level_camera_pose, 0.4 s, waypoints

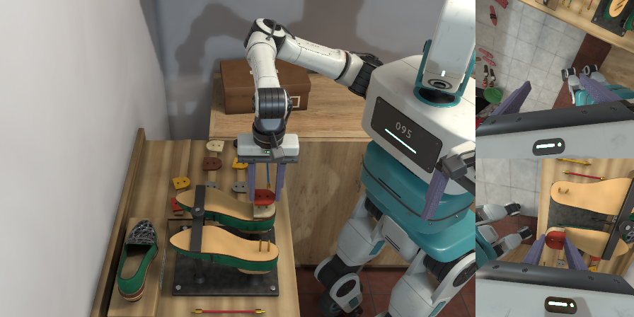R 66 803 787, 0 100 0, -100 0 1, 49. L 379 637 519, 0 100 0, -49 0 87, 128. Camera 1857, 0 66 75, 100 0 0
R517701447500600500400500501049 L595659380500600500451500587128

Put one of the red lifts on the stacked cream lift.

R516703447500600500400500501040
